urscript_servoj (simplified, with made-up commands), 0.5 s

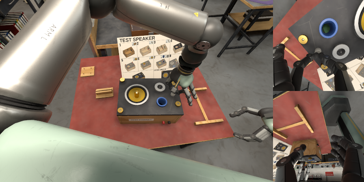R joints 112 91 -119 113 -73 30 -73, 363 -371 963, -6 57 -82, -99 -11 -1, 70, tips 0 -45 145, 23 44 147, 0 43 147, -23 43 147. L joints 108 -5 -109 90 -70 18 71, 464 -95 982, 0 1 -100, 40 92 0, 0, tips 0 9 144, 23 -92 137, 0 -6 146, -23 -95 136. Torso joints 760. Base. Camera 121 12 1472, 52 12 -85, 23 -97 0
right: servoj([1.9477, 1.5970, -2.0774, 1.9695, -1.2793, 0.5232, -1.2732])
right: rq_move(113)
right: set_thumb([0.000, -0.045, 0.145])
right: set_index([0.023, 0.044, 0.147])
right: set_middle([0.000, 0.043, 0.147])
right: set_ring([-0.023, 0.043, 0.147])
left: servoj([1.8854, -0.0862, -1.8945, 1.5640, -1.2248, 0.3154, 1.2403])
left: rq_move(255)
left: set_thumb([0.000, 0.009, 0.144])
left: set_index([0.023, -0.092, 0.137])
left: set_middle([0.000, -0.006, 0.146])
left: set_ring([-0.023, -0.095, 0.136])
set_torso([0.760])
set_base([0.000, 0.000, 0.0000])

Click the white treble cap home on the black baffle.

right: servoj([1.9475, 1.5955, -2.0774, 1.9675, -1.2795, 0.5244, -1.2737])
right: rq_move(112)
right: set_index([0.023, 0.043, 0.147])
right: set_ring([-0.023, 0.044, 0.147])
left: servoj([1.8772, -0.0883, -1.9003, 1.5607, -1.2215, 0.3101, 1.2387])
left: set_thumb([0.000, -0.028, 0.116])
left: set_index([0.023, -0.088, 0.140])
left: set_middle([0.000, 0.042, 0.099])
left: set_ring([-0.023, -0.094, 0.136])
set_base([0.000, 0.000, -0.0001])
